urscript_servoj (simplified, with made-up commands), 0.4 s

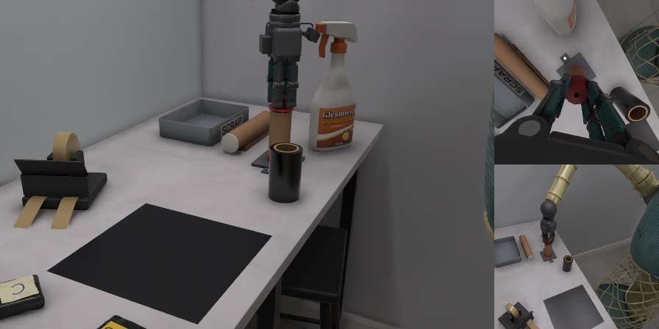R joints 123 20 38 106 -63 -48 -3, 708 -74 155, 0 -1 -100, -90 44 0, 31. Torso joints 706. Base. Camera -91 628 440, 73 -56 -39, -60 -80 2
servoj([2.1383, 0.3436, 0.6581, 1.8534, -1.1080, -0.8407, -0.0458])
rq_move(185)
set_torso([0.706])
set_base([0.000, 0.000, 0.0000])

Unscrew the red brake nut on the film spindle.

servoj([2.0601, 0.4259, 0.7776, 1.8503, -1.2147, -0.9467, -0.8692])
rq_move(255)
set_base([0.000, 0.000, -0.0005])
